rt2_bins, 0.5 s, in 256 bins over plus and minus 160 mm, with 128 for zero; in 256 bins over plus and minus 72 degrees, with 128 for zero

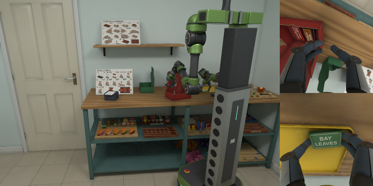R 533 -395 902, 12 -2 -99, 22 98 0, 76, tips 0 -48 146, 12 45 146, -12 45 147. L 462 155 1041, 36 -17 -92, 13 98 -13, 20, tips 0 19 146, 12 -18 146, -12 -17 146. Base. Camera -1032 1237 1542, 85 -43 -30, -45 -89 -1

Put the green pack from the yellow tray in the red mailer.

0 120 152 179 128 128 130 134 128 129 128 128 126 128 128 126 128 128 128 128 128 128 128 215 128 128 128 128 128 128 128 128 128 128 128 128
